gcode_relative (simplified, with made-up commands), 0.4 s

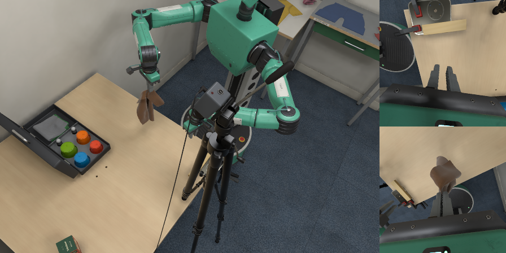R 627 18 352, 0 6 -100, -1 -100 -6, 2. L 548 282 221, 0 -1 -100, 100 6 0, 16. Base. Camera 1139 850 1418, -41 -42 -81, -80 59 11

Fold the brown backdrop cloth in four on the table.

T1 G91 G1 X0.0 Y0.0 Z0.0 A0.0 B0.0 C0.0 S1.5
T2 G91 G1 X2.3 Y-10.5 Z-6.0 A-7.8 B-1.2 C1.4 S15.8
